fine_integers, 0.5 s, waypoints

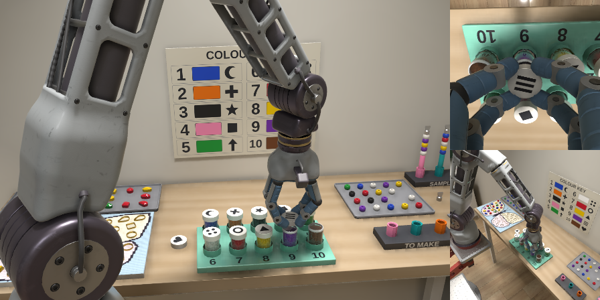R 544 -358 89, 4 0 -100, 3 100 0, 11, tips 19 -13 146, 18 14 146, -18 12 146, -18 -13 146. Camera -156 -170 537, 92 -8 -39, -10 -99 -3
54450,-35789,8902,533,31023,56,1058,1905,-1295,14556,1842,1363,14554,-1842,1241,14579,-1842,-1271,14552

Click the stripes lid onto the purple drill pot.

54480,-35730,7293,547,31649,179,0,1805,5,13956,1942,-654,13650,-1742,-761,13578,-1742,781,13643
